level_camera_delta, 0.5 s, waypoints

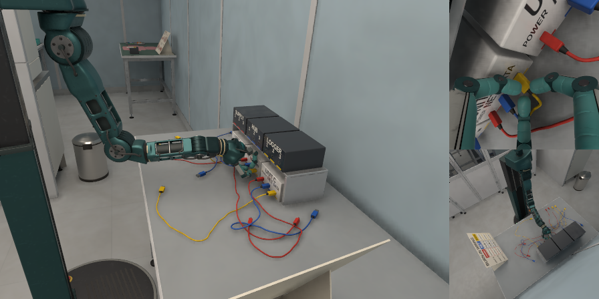R 121 570 1036, 64 74 21, -69 67 -27, 16, tips 0 -13 137, 15 9 137, -15 9 136. Base. Camera 596, 1 42 91, 100 -3 0

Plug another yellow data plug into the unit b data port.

R487492495500500501513t500490500i504502500m497502500 B500500500
